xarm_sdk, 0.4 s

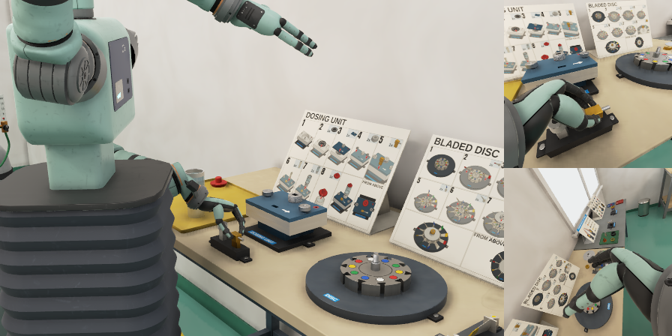R 404 -146 546, 61 66 -43, 57 -75 -33, 81, tips 13 -10 103, 18 89 104, 3 90 105. L 285 145 56, 36 -52 -78, -82 -58 0, 14, tips 13 -25 105, 20 -51 105, 6 -52 105. Base. Camera 325 -1212 610, 0 96 -27, 100 -1 -2
right.set_servo_cartesian([403.9, -146.2, 546.1, -142.7, -57.2, 4.8])
right.set_gripper_position(850)
right.move_thumb(12.6, -10.3, 103.3)
right.move_index(17.8, 89.0, 104.3)
right.move_middle(3.4, 89.6, 105.3)
left.set_servo_cartesian([284.8, 145.4, 56.3, 179.9, -39.2, -54.7])
left.set_gripper_position(143)
left.move_thumb(12.9, -25.4, 104.5)
left.move_index(20.2, -51.5, 105.3)
left.move_middle(5.7, -51.7, 105.4)
base.move(0.0, 0.0, 0.0)

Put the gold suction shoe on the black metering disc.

right.set_servo_cartesian([403.9, -146.0, 546.1, -142.8, -57.1, 4.9])
left.set_servo_cartesian([305.8, 168.1, 106.4, 180.1, -39.2, -54.8])
left.set_gripper_position(0)
left.move_thumb(13.9, -36.7, 101.5)
left.move_index(19.2, -45.6, 103.5)
left.move_middle(5.3, -46.1, 103.2)
base.move(-0.2, -0.1, 0.0)
